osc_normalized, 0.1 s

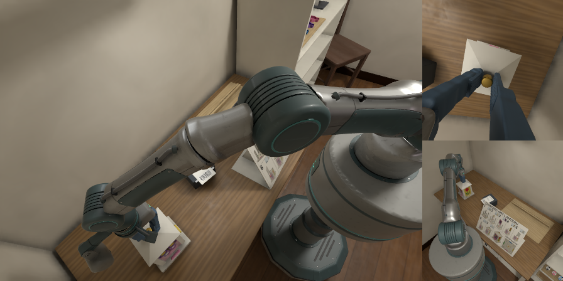R 451 599 192, 0 1 -100, 7 100 1, 20. Base. Camera 178 533 823, 44 -40 -80, -76 -65 -9

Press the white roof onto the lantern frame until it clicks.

[-0.001, 0.002, -0.013, 0.000, 0.000, 0.000, 1.00, 0.000, 0.000, 0.000]
